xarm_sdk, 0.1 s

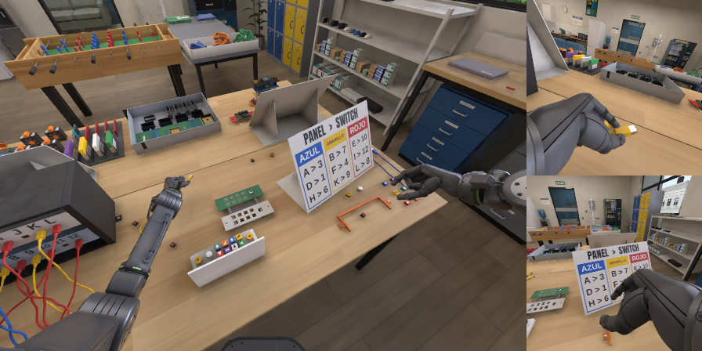R 442 -330 290, 6 64 -76, 100 -9 0, 17, tips 13 19 104, 13 60 105, 5 36 62, -8 34 56, -18 33 50. L 653 299 75, 71 -37 -60, -47 -88 0, 3, tips 12 -28 104, 13 -50 105, 6 -38 53, -8 -35 48, -18 -34 43. Base. Head 0 48. Camera 132 -1 688, 67 0 -75, 0 -100 0
right.set_servo_cartesian([442.2, -330.0, 290.2, 179.8, -40.1, 85.2])
right.set_gripper_position(177)
right.move_thumb(13.1, 18.8, 104.3)
right.move_index(12.9, 60.3, 105.5)
right.move_middle(5.3, 36.2, 62.2)
right.move_ring(-8.2, 33.6, 55.6)
right.move_little(-17.6, 32.6, 49.6)
left.set_servo_cartesian([653.1, 299.4, 75.0, -179.9, -53.3, -28.0])
left.set_gripper_position(33)
left.move_thumb(12.5, -28.0, 104.1)
left.move_index(13.2, -49.7, 105.0)
left.move_middle(5.6, -37.8, 52.8)
left.move_ring(-8.4, -35.3, 47.7)
left.move_little(-18.0, -34.5, 43.3)
base.move(0.0, 0.0, 0.0)
head.move(0.0, 48.1)

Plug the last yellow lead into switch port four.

right.set_servo_cartesian([442.2, -329.9, 290.1, 179.7, -40.1, 85.2])
right.set_gripper_position(179)
right.move_thumb(13.2, 18.6, 104.4)
right.move_index(12.9, 60.4, 105.5)
right.move_middle(5.3, 36.2, 62.3)
right.move_ring(-8.3, 33.7, 55.1)
right.move_little(-17.4, 32.6, 49.5)
left.set_servo_cartesian([642.9, 302.8, 139.5, -180.0, -60.5, -28.9])
left.set_gripper_position(0)
left.move_thumb(13.6, -39.3, 100.0)
left.move_index(14.9, -38.8, 101.0)
left.move_middle(5.6, -38.2, 52.3)
left.move_ring(-8.9, -35.8, 47.2)
left.move_little(-17.8, -34.9, 42.9)
